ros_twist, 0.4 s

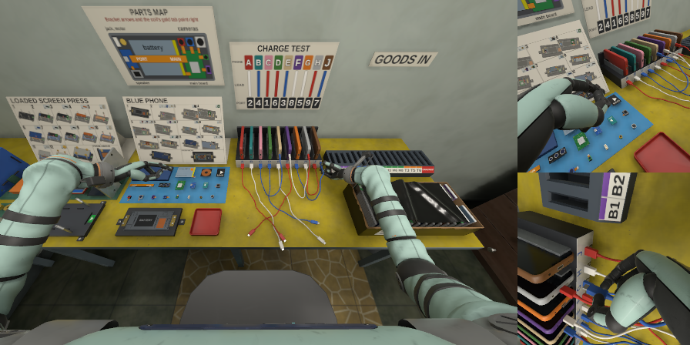R 561 -254 898, 62 78 0, 11 -9 -99, 2, tips 16 29 90, 15 49 92, 6 38 53. L 396 300 1010, -12 -56 -82, -98 20 0, 0, tips 28 -66 79, 24 -92 102, 5 -34 54. Base. Head 0 49. Camera 98 0 1441, 62 0 -79, 0 -100 0

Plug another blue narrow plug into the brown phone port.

right_twist: {linear: {x: 0.081, y: -0.004, z: -0.020}, angular: {x: 0.19, y: -0.04, z: -0.19}}
right_gripper: {position: 0.000}
right_thumb: {thumb_x: 0.000, thumb_y: 0.000, thumb_z: 0.000}
right_index: {index_x: 0.000, index_y: 0.000, index_z: 0.000}
right_middle: {middle_x: 0.000, middle_y: 0.000, middle_z: 0.000}
left_twist: {linear: {x: 0.000, y: 0.001, z: -0.001}, angular: {x: 0.00, y: 0.00, z: 0.00}}
left_gripper: {position: 0.000}
left_thumb: {thumb_x: 0.000, thumb_y: 0.000, thumb_z: 0.000}
left_index: {index_x: 0.000, index_y: 0.000, index_z: 0.000}
left_middle: {middle_x: 0.000, middle_y: 0.000, middle_z: 0.000}
cmd_vel: {linear: {x: 0.000, y: 0.000}, angular: {z: 0.000}}
head: {pan: 0.00, tilt: 0.00}
